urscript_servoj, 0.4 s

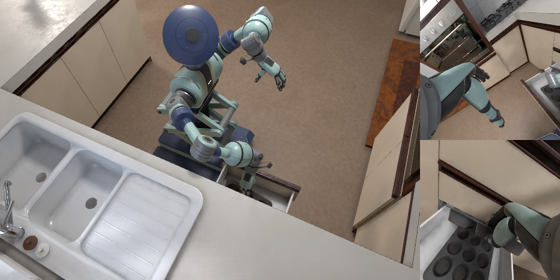R joints 117 39 -146 104 77 -83 156, 522 -390 591, 9 -9 -99, -6 -99 8, 2, tips 15 38 123, 25 54 124, 7 55 124, -10 43 55. L joints 137 11 -84 85 98 -99 75, 452 -42 1035, 0 0 -100, -100 0 0, 96, tips 15 12 123, 21 -106 124, 4 -106 125, -13 -107 122. Torso joints 84. Camera 675 -934 2034, -28 44 -85, 89 45 -7
servoj([2.0463, 0.6801, -2.5468, 1.8111, 1.3451, -1.4541, 2.7271]) # right
rq_move(251) # right
set_thumb([0.015, 0.038, 0.123]) # right
set_index([0.025, 0.054, 0.124]) # right
set_middle([0.007, 0.055, 0.124]) # right
set_ring([-0.010, 0.043, 0.055]) # right
servoj([2.3837, 0.1950, -1.4578, 1.4766, 1.7096, -1.7283, 1.3018]) # left
rq_move(0) # left
set_thumb([0.015, 0.012, 0.123]) # left
set_index([0.021, -0.106, 0.124]) # left
set_middle([0.004, -0.106, 0.125]) # left
set_ring([-0.013, -0.107, 0.122]) # left
set_torso([0.084])

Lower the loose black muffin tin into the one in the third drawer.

servoj([2.0536, 0.6668, -2.5538, 1.8109, 1.3520, -1.4647, 2.7315]) # right
rq_move(255) # right
set_thumb([0.020, 0.061, 0.113]) # right
set_index([0.020, 0.040, 0.117]) # right
set_middle([0.004, 0.036, 0.109]) # right
servoj([2.3848, 0.1977, -1.4567, 1.4760, 1.7099, -1.7291, 1.3002]) # left
